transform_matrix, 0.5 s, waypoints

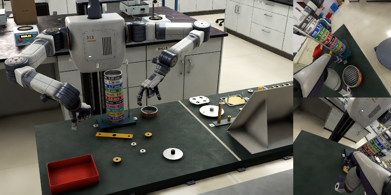R 533 -190 90, -2 1 -100, -89 45 2, 22, tips 17 21 106, 17 73 108, 6 44 74, -10 40 66, -22 39 60. L 385 180 78, 9 1 -100, -18 98 0, 96, tips 15 9 124, 24 -102 126, 6 -102 125, -10 -40 66, -21 -39 59. Base. Camera 1772 -300 800, -85 29 -43, 32 95 -1
right matrix: -0.450 -0.893 -0.020 0.533 -0.893 0.450 0.012 -0.190 -0.002 0.023 -1.000 0.090; gripper: 0.022; thumb: 0.017 0.021 0.106; index: 0.017 0.073 0.108; middle: 0.006 0.044 0.074; ring: -0.010 0.040 0.066; little: -0.022 0.039 0.060
left matrix: -0.980 -0.176 0.089 0.385 -0.175 0.984 0.015 0.180 -0.090 -0.001 -0.996 0.078; gripper: 0.096; thumb: 0.015 0.009 0.124; index: 0.024 -0.102 0.126; middle: 0.006 -0.102 0.125; ring: -0.010 -0.040 0.066; little: -0.021 -0.039 0.059
base: 0.000 0.000 0.000

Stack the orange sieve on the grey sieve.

right matrix: -0.450 -0.893 -0.020 0.533 -0.893 0.450 0.012 -0.189 -0.002 0.023 -1.000 0.090; thumb: 0.017 0.021 0.107; middle: 0.006 0.044 0.075
left matrix: -0.980 -0.176 0.089 0.385 -0.176 0.984 0.015 0.180 -0.090 -0.001 -0.996 0.044; gripper: 0.093; thumb: 0.015 0.005 0.124; index: 0.024 -0.100 0.126; middle: 0.006 -0.099 0.125
